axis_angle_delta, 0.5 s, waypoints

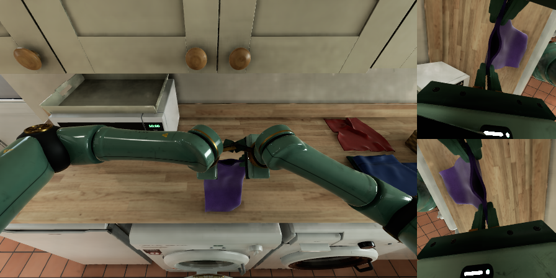R 427 -109 1144, 48 15 -87, 88 0 48, 7. L 422 -11 1151, 49 -14 -86, -87 -1 -49, 6. Base. Head 0 46. Camera 99 0 1584, 70 0 -72, 0 -100 0

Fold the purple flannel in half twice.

right position: 5.1 0.0 -3.8; rotation: 0.02 -1.00 0.09 5.1; gripper: 0.7
left position: 5.1 0.1 -3.7; rotation: -0.02 -1.00 0.00 5.0; gripper: 0.6
